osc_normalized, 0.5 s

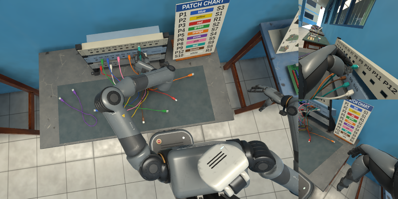R 308 -419 224, -7 29 -95, 98 18 -2, 96, tips 17 -13 122, 29 106 123, 6 107 125, -18 107 121. L 643 186 290, 92 2 -39, -8 -96 -25, 0, tips 16 -37 124, 24 -55 126, 6 -51 125, -13 -40 67. Base. Camera 186 198 1196, 21 -3 -98, -15 -99 0

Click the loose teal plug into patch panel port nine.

[0.000, 0.000, 0.000, 0.000, 0.000, 0.000, -1.00, 0.000, 0.000, 0.000, 0.000, 0.000, 0.000, 0.000, 0.000, 0.000, 0.000, 0.000, 0.000, 0.050, -0.009, 0.007, 0.001, -0.004, -0.010, 1.00, 0.009, -0.066, -0.020, -0.001, 0.024, -0.008, 0.000, 0.006, -0.012, 0.001, 0.001, -0.012, -0.001, 0.000, 0.002]
